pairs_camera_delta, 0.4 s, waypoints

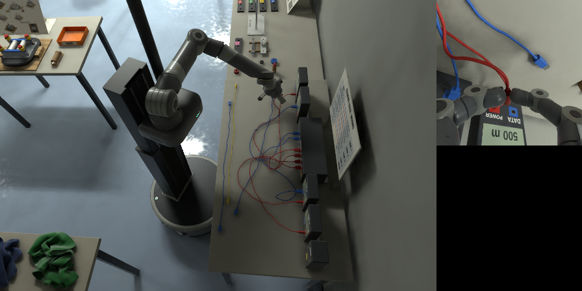R 359 -295 1802, 41 20 89, -50 -76 41, 4, tips 0 -16 158, 30 122 159, 0 11 161, -30 126 155. Base. Camera 1507, -8 -51 -86

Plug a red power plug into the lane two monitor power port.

position x=+1 y=+77 z=-37 rotation rx=+0.9 ry=+14.2 rz=+23.5 grip=-4 thumb thumb_x=+0 thumb_y=+13 thumb_z=-8 index index_x=+0 index_y=+1 index_z=-1 middle middle_x=+0 middle_y=-19 middle_z=-13 ring ring_x=+0 ring_y=+0 ring_z=+0
